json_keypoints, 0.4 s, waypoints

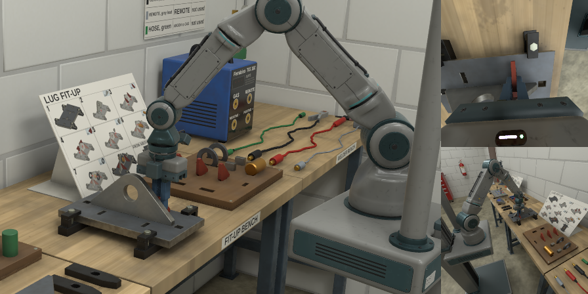R 499 255 889, 0 0 -100, -99 -15 0, 9. Base. Camera -546 1505 1524, 55 -78 -29, -80 -59 6
{"arm": {"points": [499.6, 254.8, 1009.2, 513.7, 257.0, 889.2, 484.8, 252.6, 889.3]}, "base": [0.0, 0.0, 0.000]}

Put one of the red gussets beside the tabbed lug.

{"arm": {"points": [498.6, 254.8, 1007.2, 522.1, 258.2, 887.3, 476.4, 251.4, 887.1]}}
